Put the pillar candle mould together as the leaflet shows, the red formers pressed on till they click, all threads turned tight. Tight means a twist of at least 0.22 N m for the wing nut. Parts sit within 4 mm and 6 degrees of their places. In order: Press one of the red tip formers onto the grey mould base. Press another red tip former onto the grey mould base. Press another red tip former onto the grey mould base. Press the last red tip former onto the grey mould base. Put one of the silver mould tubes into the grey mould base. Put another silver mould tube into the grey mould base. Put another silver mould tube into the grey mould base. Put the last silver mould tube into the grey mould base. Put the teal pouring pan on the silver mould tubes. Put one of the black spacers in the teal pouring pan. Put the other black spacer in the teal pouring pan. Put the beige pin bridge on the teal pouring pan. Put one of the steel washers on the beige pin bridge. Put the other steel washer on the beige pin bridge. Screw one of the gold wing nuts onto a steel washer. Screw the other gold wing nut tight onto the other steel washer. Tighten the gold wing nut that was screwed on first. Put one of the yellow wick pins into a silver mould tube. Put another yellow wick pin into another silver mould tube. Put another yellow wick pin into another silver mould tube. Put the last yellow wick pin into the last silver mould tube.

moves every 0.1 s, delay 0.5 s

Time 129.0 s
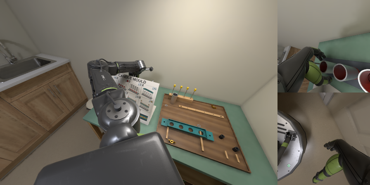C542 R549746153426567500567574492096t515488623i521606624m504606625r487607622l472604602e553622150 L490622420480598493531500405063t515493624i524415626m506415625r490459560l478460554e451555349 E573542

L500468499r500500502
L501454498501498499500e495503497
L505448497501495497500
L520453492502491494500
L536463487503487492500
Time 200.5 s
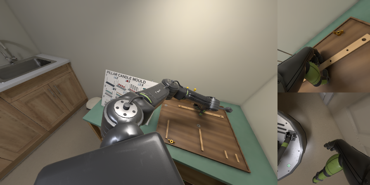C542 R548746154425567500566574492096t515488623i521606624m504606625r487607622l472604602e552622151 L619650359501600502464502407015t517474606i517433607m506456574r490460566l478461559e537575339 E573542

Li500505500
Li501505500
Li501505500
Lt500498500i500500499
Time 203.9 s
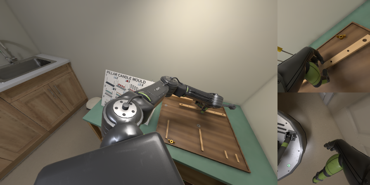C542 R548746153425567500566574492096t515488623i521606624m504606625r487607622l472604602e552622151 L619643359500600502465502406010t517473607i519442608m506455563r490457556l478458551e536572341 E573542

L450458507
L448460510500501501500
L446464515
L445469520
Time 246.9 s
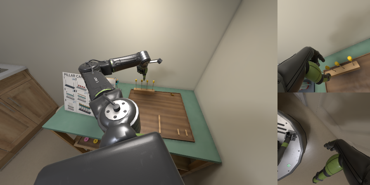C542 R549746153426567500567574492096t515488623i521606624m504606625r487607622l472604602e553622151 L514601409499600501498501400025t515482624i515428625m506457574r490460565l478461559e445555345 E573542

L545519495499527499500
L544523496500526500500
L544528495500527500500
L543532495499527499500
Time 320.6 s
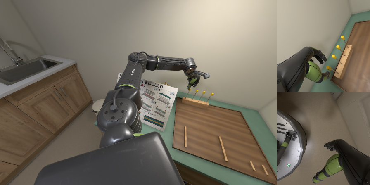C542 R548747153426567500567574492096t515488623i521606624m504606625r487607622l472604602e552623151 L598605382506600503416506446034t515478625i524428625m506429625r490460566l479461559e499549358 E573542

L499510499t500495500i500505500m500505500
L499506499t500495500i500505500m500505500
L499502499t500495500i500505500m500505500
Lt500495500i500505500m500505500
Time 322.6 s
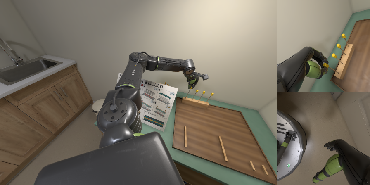C542 R548747153426567500566574492096t515488623i521606624m504606625r487607622l472604602e552623151 L597607384506600504416507445002t514462624i525441626m506450623r490460560l479460555e499549358 E573542

Lt503491497i499508497
Lt501497499i499503499m500500501
L500498499500501499500t500502500i500499500m500499500r500501501l500501501
Lt500504500i499497500m500497500
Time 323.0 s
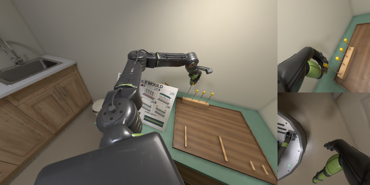C542 R548747153426567500566574492096t515488623i521606624m504606625r487607622l472604602e552623151 L597598384505600503417506445002t514462624i524441626m506450623r490459557l478459552e499547358 E573542

Lt500505500i500495500m500494500
Lt501515500i499486499m500480501r500500502l501501503
Lt501512500i500490499m500482501r500499504l501501504
Li500495499m500488501r500500504l500501502
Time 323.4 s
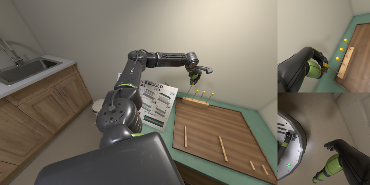C542 R548747153425567500566574492096t515488623i521606624m504606625r487607622l472604602e552623151 L597598384505600503417506445002t514462624i525440626m506449623r490458556l478458551e499547358 E573542

Lm500496501l500500502
Lr500500502l500500502
Lr500500502
Lr500500502l500500502
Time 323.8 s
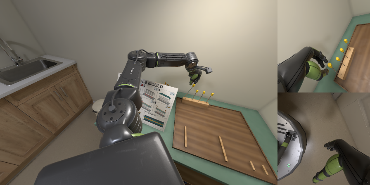C542 R548747153426567500566574492096t515488623i521606624m504606625r487607622l472604602e552623151 L598598384506600503416506446018t514470624i524433626m506441624r490459558l478460553e498547358 E573542

Lr500500502
Lr500500502l501500502
hold
Lr500501501
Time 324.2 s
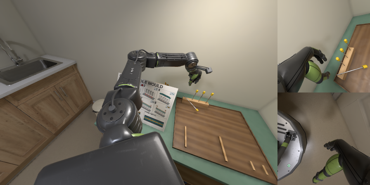C542 R548747153426567500566574492096t515488623i521606624m504606625r487607622l472604602e552623151 L598598384506600503416506446034t515478624i524428625m506429625r490459562l478461556e498547358 E573542

hold
hold
L509502494500496500500
L519505490500491500500
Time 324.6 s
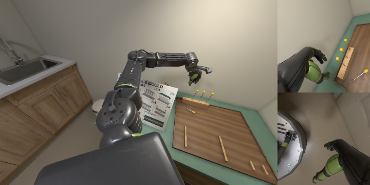C542 R548747153426567500566574492096t515488623i521606624m504606625r487607622l472604602e552623151 L598598384506600503416506446035t515478624i524428625m506429625r490459565l478461559e498547358 E573542

L524508487500489501500
L522509488501489501500
L516511491501492500500
L508512494
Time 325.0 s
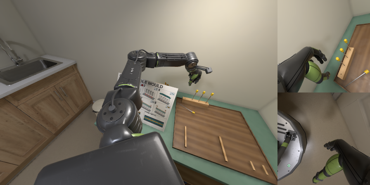C542 R548747153426567500566574492096t515488623i521606624m504606625r487607622l472604602e552623151 L598598384506600503416506446035t515478624i524428625m506429625r490460566l479461560e498547358 E573542

L502507497500499500500
L500502499
hold
hold
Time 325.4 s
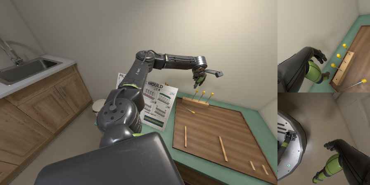C542 R548747153425567500566574492096t515488623i521606624m504606625r487607622l472604602e551623151 L606602380504600504424506435035t515478624i524428625m506429625r490460566l479461560e509547356 E573542

L500504501500500499500t500496500i500504500m500505500
L500510503e503501499
L500513503t500496500i500504500m500505500
L500511500t500497500i500504500m500505500
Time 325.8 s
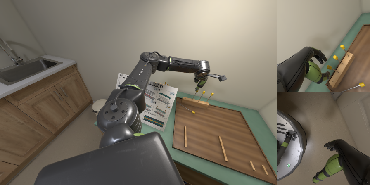C542 R548747153426567500566574492096t515488623i521606624m504606625r487607622l472604602e552623151 L609605378504600504427506432035t515478624i524428625m506429625r490460566l479461560e512548355 E573542

L499510499t500497500i500504500m500505500
L499507499t500497500i500504500m500505500
Lt500496500i500504500m500505500
Lt500496500i500504500m500505500
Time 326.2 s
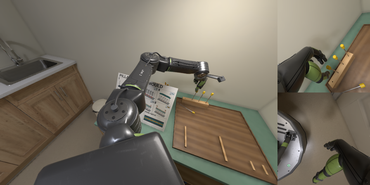C542 R548747153425567500566574492096t515488623i521606624m504606625r487607622l472604602e552623151 L609608379505600504427506432028t515475624i524431625m506432625r490460566l479461560e513548355 E573542

Lt500496500i500504500m500505500
Lt500496500i500504500m500505500
Lt500496500i500504500m500505500
Lt500496500i500505500m500505500
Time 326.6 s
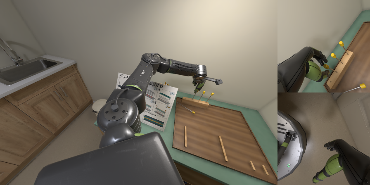C542 R548746153426567500566574492096t515488623i521606624m504606625r487607622l472604602e552622151 L609612380505600504427506432020t515472624i524436625m506438625r490460566l479461560e514549355 E573542

Lt500498499i499501499m500501499
Lt501492497i498503498m500502498r500500498l500500498
L499496499t502487495i498505497m500503497r500500497
L499491499t502487496i499507498m500504498l501500497
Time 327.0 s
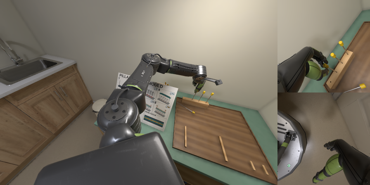C542 R548746153426567500566574492096t515488623i521606624m504606625r487607622l472604602e552622151 L609613380505600504427506432009t515467624i524441625m506445625r490460566l479461560e514550355 E573542

L499482499i499508498r500500497
L499476499i498509497r500500497l501500498
L499470499i498511497r500500497l500500498
L499469499r500500497l500500498
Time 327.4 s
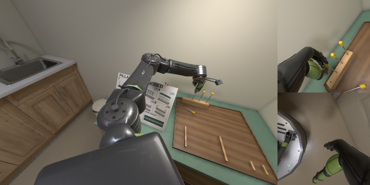C542 R548746153425567500566574492096t515488623i521606624m504606625r487607622l472604602e552622151 L609612380505600504427506432006t515465624i524441625m506448625r490460565l479461559e514550355 E573542

L499479499
L499491499t502488496m500501500r499499497l500499498
hold
hold
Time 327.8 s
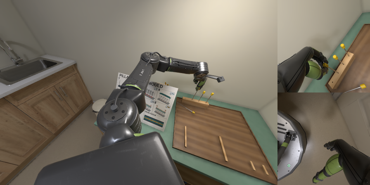C542 R548746153425567500566574492096t515488623i521606624m504606625r487607622l472604602e552622151 L609606380505600504427507432002t515463623i524441626m506451623r491460562l479461556e513548355 E573542

L492486501500499500500i497511496r500499499l500499498
L483472504500498500500e484490503
L472461508500497499500e475489505
L464459511500496499500r500498499e468492505
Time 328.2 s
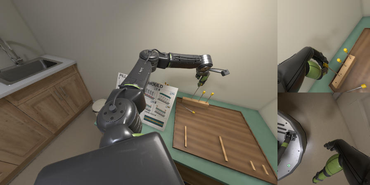C542 R548747153426567500566574492096t515488623i521606624m504606625r487607622l472604602e552622151 L609598380505600504427506432002t515463623i525441626m506451623r490460559l479460553e512545356 E573542

L457458513500495499500e466496505
L454457514500494499500e464497503
L450459515500493499500i497512495m500500501
L447465516500493499500
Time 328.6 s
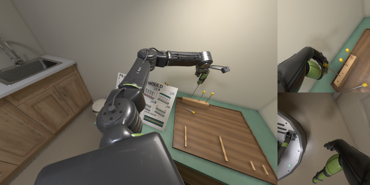C542 R548747153425567500566574492096t515488623i521606624m504606625r487607622l472604602e552622151 L606593381505600504428506431002t515463623i524441626m506451623r490459557l478459551e509544356 E573542

L443472518501493499500
L440480519501493499500
L438488519500493499500
L437493519500492499500
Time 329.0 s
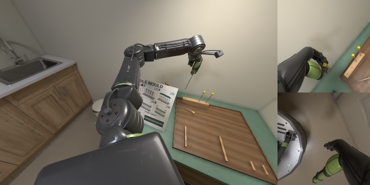C542 R548747153425567500566574492096t515488623i521606624m504606625r487607622l472604602e552622151 L589575386507600505433508426002t514463623i524441626m506451623r490457556l478459551e494541358 E573542

L437497519501492499500
L438500519501493499500
L438501519501493499500
L439502519501493499500e476526487
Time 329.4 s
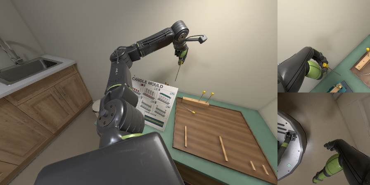C542 R548746153426567500566574492096t515488623i521606624m504606625r487607622l472604602e552622151 L566563394509599506442510419002t514463623i524441626m506451624r490457556l478459551e477547358 E573542

L442504518501494499500
L447506517500495499500
L453507515500495499500
L461507512
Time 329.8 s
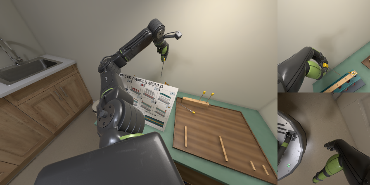C542 R549746153426567500567574492096t515488623i521606624m504606625r487607622l472604602e553622151 L540562403511599508451512414002t514463623i524441626m506451624r490457556l478459551e462557354 E573542

L472509508501498500500m500498501
L482511505
L492507502
L498502500
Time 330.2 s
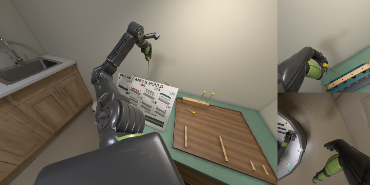C542 R549747153426567500567574492096t515488623i521606624m504606625r487607622l472604602e552623151 L515565411512599510459514410002t514463623i524441626m506451624r490457556l478459551e452568348 E573542

hold
hold
hold
hold
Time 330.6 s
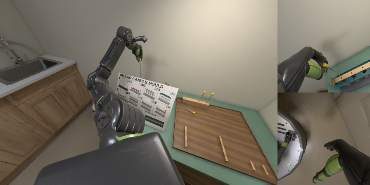C542 R549746153426567500567574492096t515488623i521606624m504606625r487607622l472604602e553623151 L501569416512599511463515408002t514463623i524441626m506451624r490457556l478459551e447572344 E573542

L502499499
L503499499
hold
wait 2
L499504497e500506498
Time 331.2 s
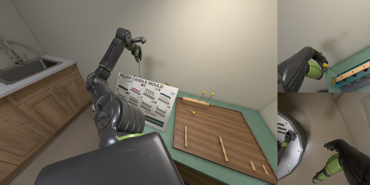C542 R549747153426567500567574492096t515488623i521606624m504606625r487607622l472604602e553623151 L501570416512599511463514408002t514463623i524441626m506451624r490457556l478459551e447573344 E573542

L498509496
L498508497
L499505499500499500500t504488497
hold
hold
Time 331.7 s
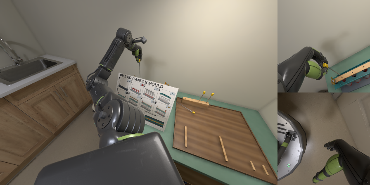C542 R549747153426567500567574492096t515488623i521606624m504606625r487607622l472604602e552623151 L501570416512599511463514408002t514463623i524441626m506451624r490457556l478459551e447573344 E573542

hold
L500500500
L500502501
L500504501
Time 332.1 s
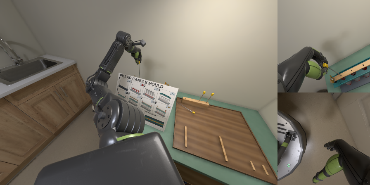C542 R549747153426567500567574492096t515488623i521606624m504606625r487607622l472604602e552623151 L500574415512599511463515408002t514463624i524441626m506451624r490457556l478459551e446575342 E573542

L500504501
L500505500
L500506500
L500506500
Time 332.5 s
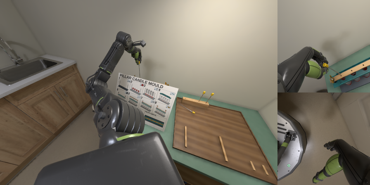C542 R549747153426567500567574492096t515488623i521606624m504606625r487607622l472604602e552623151 L500574415512599511463515408002t515463624i524441626m506451624r490457556l478459551e446575342 E573542

hold
hold
hold
L501502500
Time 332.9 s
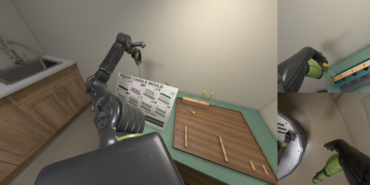C542 R549747154426567500567574492096t515488623i521606624m504606625r487607622l472604602e552623151 L500575416513599511463515408002t515462624i524441626m506450624r490457556l478459551e445576342 E573542

L500498499
L500495499
L501491499
L501485500
L501481500
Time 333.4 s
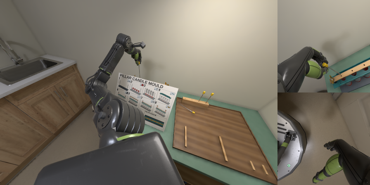C542 R549747154426567500567574492096t515488623i521606624m504606625r487607622l472604602e552623152 L500576416513599511463515408002t515462624i524441626m506450624r490457556l478459551e445576342 E573542

L501487500
L501495499
hold
hold
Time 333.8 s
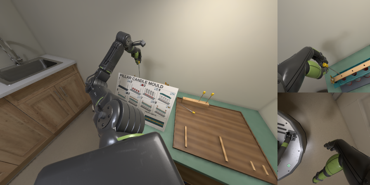C542 R549747153426567500567574492096t515488623i521606624m504606625r487607622l472604602e552623151 L500573416512599511463514408002t515463624i524441626m506450625r490457556l478459551e446575342 E573542

L500505494
L500512490e495511493
L500511492
L500506497
hold
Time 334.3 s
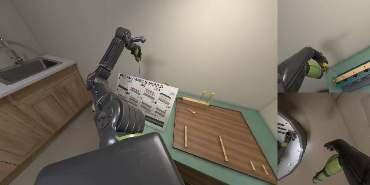C542 R549747153426567500567574492096t515488623i521606624m504606625r487607622l472604602e552623151 L500569416512599511464514408002t515463624i524441626m506450625r490457556l478459551e447572344 E573542

hold
hold
L501501499
L501503500
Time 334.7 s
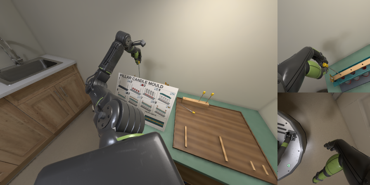C542 R549747153426567500567574492096t515488623i521606624m504606625r487607622l472604602e552623151 L500573414512599511463515408002t515463624i524441626m506450625r490457556l478459551e445576342 E573542

L501504500
L501504501
L501505500
L500505500
hold
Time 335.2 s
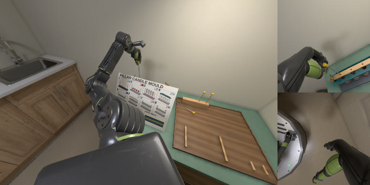C542 R549747153426567500567574492096t515488623i521606624m504606625r487607622l472604602e552623151 L500574414512599511463515408002t515463624i524441626m506450625r490457556l478459551e445576342 E573542

hold
hold
L501507499
L502518499
